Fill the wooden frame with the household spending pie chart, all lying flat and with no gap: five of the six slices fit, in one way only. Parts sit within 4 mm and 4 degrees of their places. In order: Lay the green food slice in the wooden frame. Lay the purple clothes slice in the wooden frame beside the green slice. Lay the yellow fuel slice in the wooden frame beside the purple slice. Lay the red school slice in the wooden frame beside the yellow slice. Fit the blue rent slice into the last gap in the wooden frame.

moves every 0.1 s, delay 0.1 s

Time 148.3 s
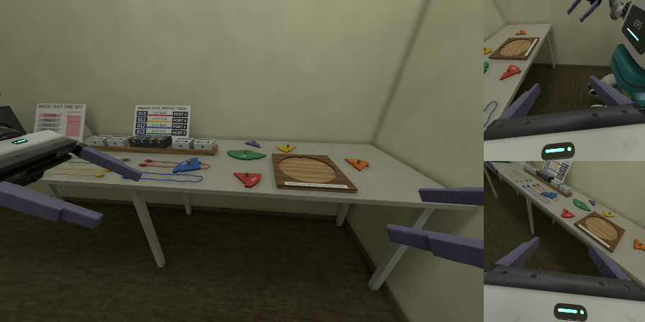C527 R571552298458552574584492553128e634568205 L444551309582557507511495401128e371564252 E502527

hold
R500498500 L500498500
R500492500e500492500 L500492500e500492500
R500485500e500485499 L500485500e500484499
R500479500e500479500 L500479500e500480500
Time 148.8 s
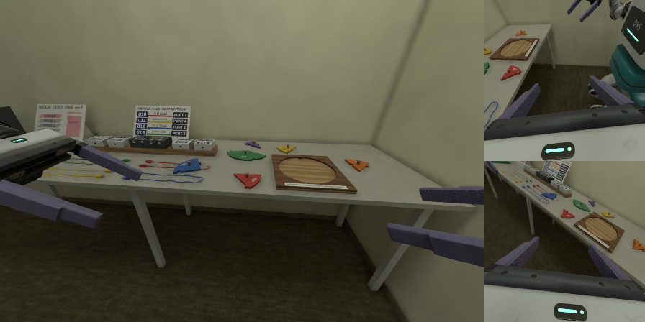C527 R571551298458552574584492553128e634569206 L444551309582556507511495401128e372565252 E502527

R500475500e501476502 L500475500e501478503
R500474500e501475502 L500474500e501477503
R500476500e501477501 L500477500e500477501
R500479500e500480500 L500480500e500479500
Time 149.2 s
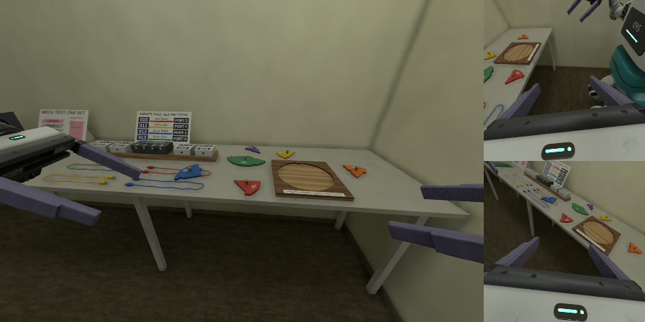C527 R571550298458552574584492553128e635568206 L444549309582557507511495401128e372565253 E502527

R500480500e500480499 L500480500e500479500
R500480500e500480499 L500480500e500480500
R500481500e500481500 L500480500e500480499
R500482500e500482500 L500481500e500480499
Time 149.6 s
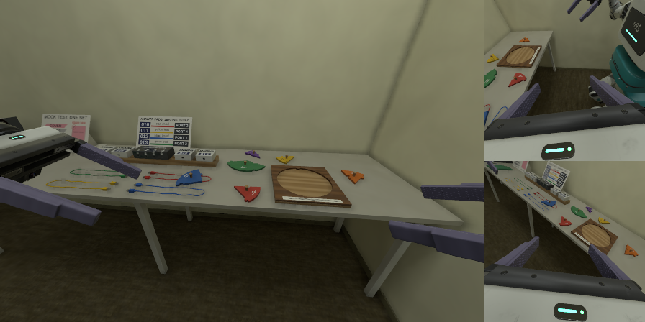C527 R571550298458552574584492553128e635567206 L444549309582557507511495401128e372564253 E502527

R500483500e499483499 L500483500e500482499
R500487500e498486497 L500487500e499483496
hold
L500499500
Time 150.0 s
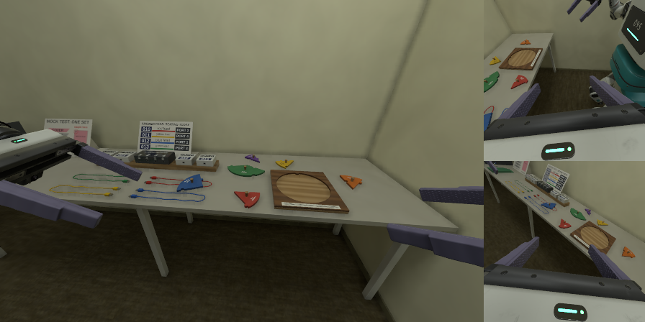C527 R571552298458552574584492553128e634568206 L444551309582557507511495401128e372564253 E502527

hold
hold
hold
R500499500
B503500494
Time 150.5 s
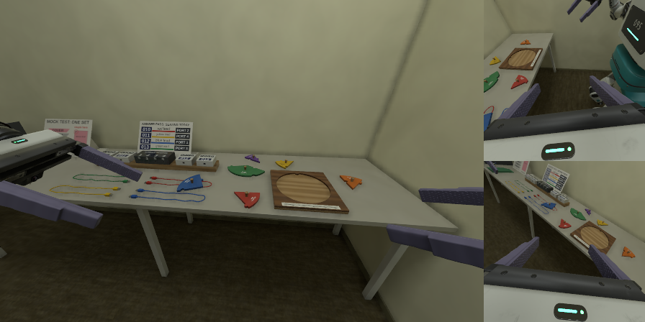C527 R571552298458552574584492553128e634568206 L444551309582557507511495401128e371564252 E502527

B510500482
B518500468
R501501501 L501501502 B524499456
B530498445
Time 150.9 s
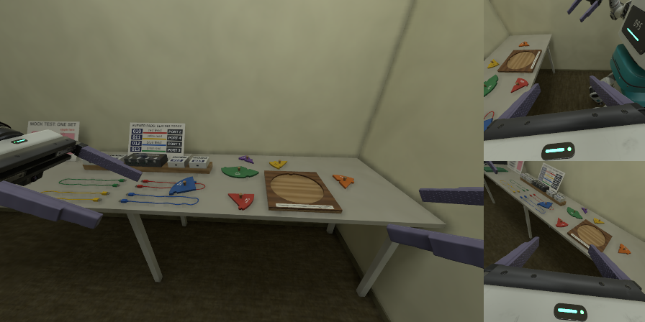C527 R571551298458552574584492553128e634568206 L444551309582556507511496401128e371564253 E502526

B534498437
L502500501 B537498432
L501500501 B538497429
R501500500 B538497429
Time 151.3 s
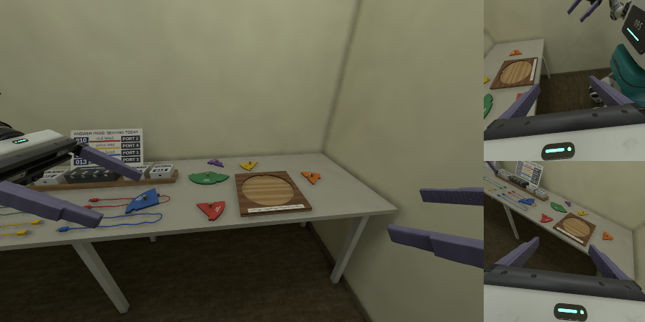C527 R572551298458552574584492553128e634568205 L445551309582557506511495401128e372564253 E502527

B537498431
B534498437
B530498445
B524499455
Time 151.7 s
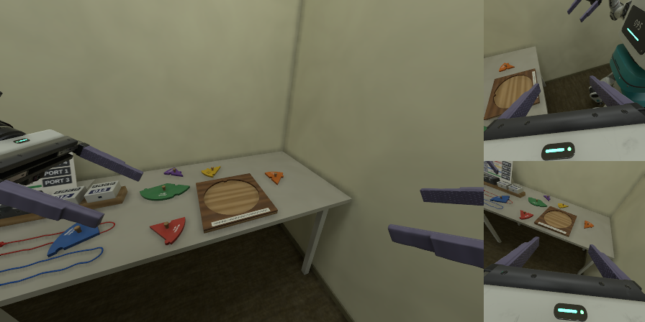C527 R572551298458552574584492553128e634568205 L445551309582557506511495401128e372564253 E502527

B518500466
R498499499 B511500480
L499499499 B505500493
R499500500 L499499498 B508500499
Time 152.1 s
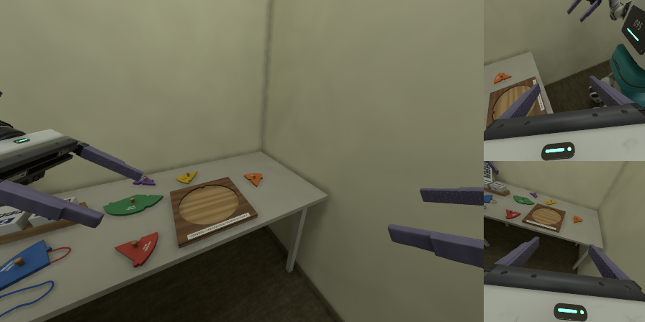C527 R572551298458552574584492553128e634568205 L445551309582557506511495401128e372564253 E502527

B520500500
B534500500
L500502504 B546500500
B554500500
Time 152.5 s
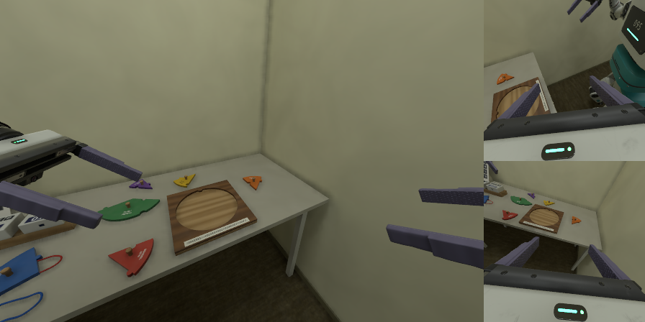C527 R571551298458552575584492553128e634568206 L444551309582557507511496401128e371564253 E502526

B558500500
B560500500
B558500500
B552500500
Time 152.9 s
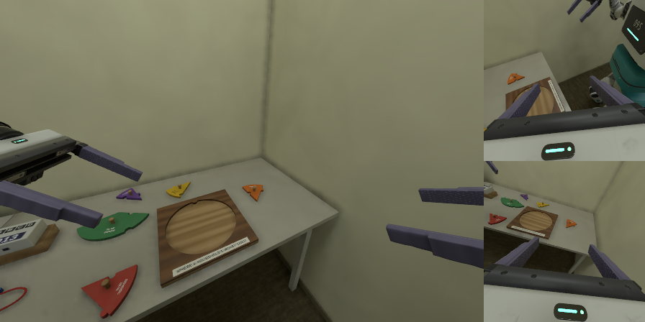C527 R571552298458552574584492553128e634568206 L444551309582557507511495401128e371564252 E502527

R500499499 B543500500
B532500500
B520500500
B508500501
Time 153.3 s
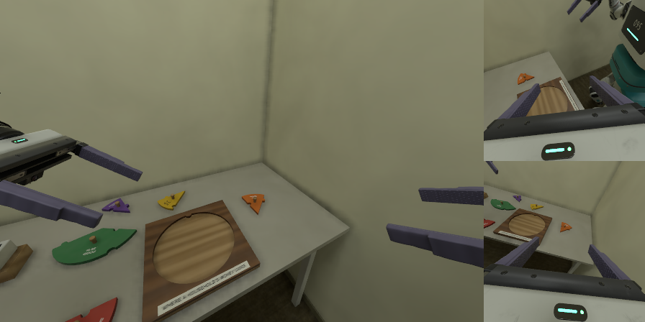C527 R571552298458552574584492553128e634568205 L444551309582557506511495401128e371564252 E502527

B503500508
B507500522
B515500536
R499501503 L499502502 B521501549
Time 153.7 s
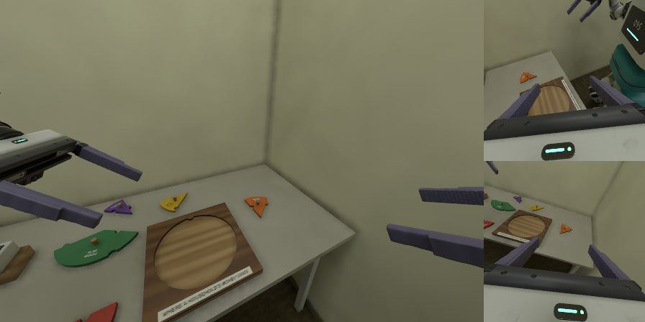C527 R571551298458552575584492553128e634568206 L444551309582557507511496401128e371564253 E502526

B524501559
L498500499 B527502566
B529502569
R499500501 B529502570
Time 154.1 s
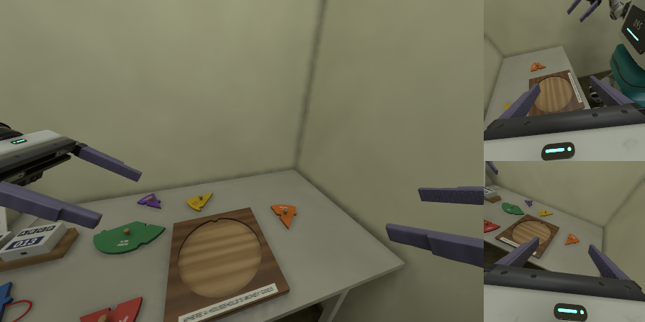C527 R571551298458552574584492553128e634568206 L444551309582556507511495401128e371564252 E502526

B528501568
B525501563
B522501555
B518501544
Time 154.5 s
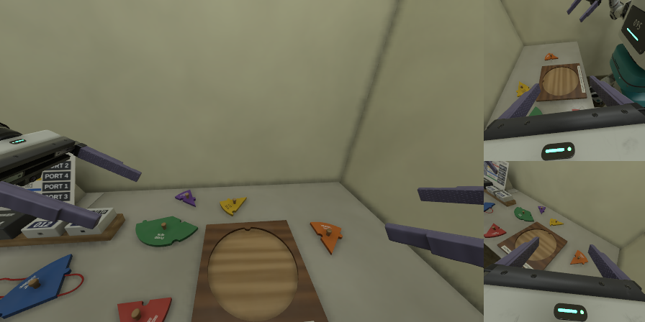C527 R571551298458552574584492553128e635567206 L444551309582556507511495401128e371564252 E502527

R501500499 B512501531
L501499500 B506501517
R501499498 L502499500
hold
